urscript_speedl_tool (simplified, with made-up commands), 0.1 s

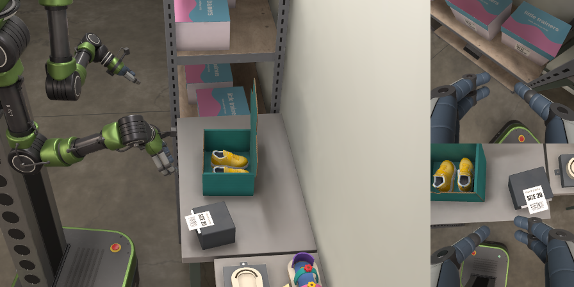R -141 1214 1306, 43 90 3, 11 -2 -99, 34, tips 0 -26 146, 12 25 147, -12 25 147. L -335 1333 1952, 50 78 38, 60 0 -80, 34, tips 0 26 145, 12 -25 147, -12 -25 147. Base. Camera 1438, 0 65 76, 100 0 0

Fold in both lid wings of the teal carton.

right: speedl(in_tool([0.111, 0.054, 0.091, 0.04, 0.17, -0.56]), a=5)
right: rq_move(186)
right: set_thumb([0.000, 0.000, 0.000])
right: set_index([0.000, 0.000, 0.000])
right: set_middle([0.000, 0.000, 0.000])
left: speedl(in_tool([-0.010, 0.107, 0.010, -0.37, -0.31, 0.42]), a=5)
left: rq_move(186)
left: set_thumb([0.000, 0.000, 0.000])
left: set_index([0.000, 0.000, 0.000])
left: set_middle([0.000, 0.000, 0.000])
set_base([0.000, 0.000, 0.00])
